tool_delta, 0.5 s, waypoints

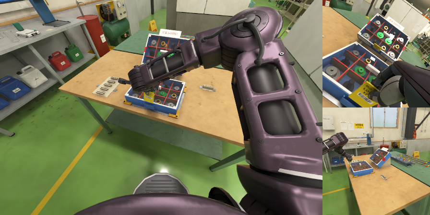R -63 376 388, -11 99 11, 34 -7 94, 0, tips 13 33 104, 20 43 106, 5 44 105, -9 35 47, -18 35 43. Base. Head 0 52. Camera 528, 0 79 62, 100 0 0

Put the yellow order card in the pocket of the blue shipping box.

R502497509500500500500t502514495i498493497m500494497r501499501l501499501 B500500500 E500499
